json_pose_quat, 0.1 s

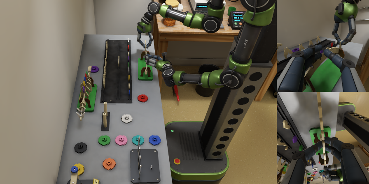R 407 -283 970, -12 33 -94, -99 1 13, 0, tips 0 -7 145, 12 9 146, -12 9 146. L 397 -148 988, 67 -74 -8, -74 -65 -17, 3, tips 0 11 146, 12 -10 147, -12 -10 147. Base. Camera 549 1067 1945, -6 -69 -72, -100 4 5
{"right": {"position": [0.407, -0.283, 0.970], "rotation": [0.074, -0.684, 0.707, 0.162], "gripper": 0.000, "thumb": [0.000, -0.007, 0.145], "index": [0.012, 0.009, 0.146], "middle": [-0.012, 0.009, 0.146]}, "left": {"position": [0.397, -0.148, 0.988], "rotation": [0.219, 0.643, -0.354, 0.643], "gripper": 0.003, "thumb": [0.000, 0.011, 0.146], "index": [0.012, -0.010, 0.147], "middle": [-0.012, -0.010, 0.147]}, "base": [0.000, 0.000, 0.000]}

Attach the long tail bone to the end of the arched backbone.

{"right": {"position": [0.406, -0.283, 0.965], "rotation": [0.074, -0.685, 0.707, 0.158], "thumb": [0.000, 0.014, 0.134], "index": [0.012, -0.011, 0.137], "middle": [-0.012, -0.008, 0.137]}, "left": {"position": [0.396, -0.146, 0.983], "rotation": [0.220, 0.648, -0.353, 0.638], "thumb": [0.000, 0.010, 0.146], "index": [0.012, -0.009, 0.147]}}
